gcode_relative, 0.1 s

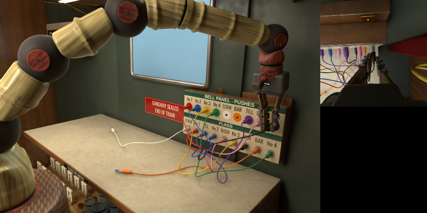R 818 -175 226, 19 6 -98, 32 -95 0, 14. Base. Camera 156 -710 486, 43 87 -25, 90 -44 1

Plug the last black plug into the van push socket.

G91 G1 X4.0 Y1.3 Z0.1 A0.0 B0.0 C0.0 S0.3
